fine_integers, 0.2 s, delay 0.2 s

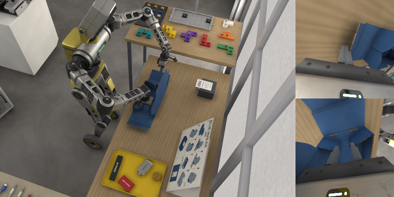R 448 -99 77, 0 11 -99, -100 0 0, 36. L 441 258 29, 1 -39 -92, 2 -92 39, 0. Base. Camera 783 -1021 1579, -19 54 -82, 93 36 3
44817,-9933,7736,-21685,21586,1199,3643,44083,25842,2926,27438,241,30,0,0,0,0

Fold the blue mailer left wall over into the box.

44701,-9949,7173,-21739,21605,1195,3610,44065,24078,6657,27266,210,63,1500,-8,3,3
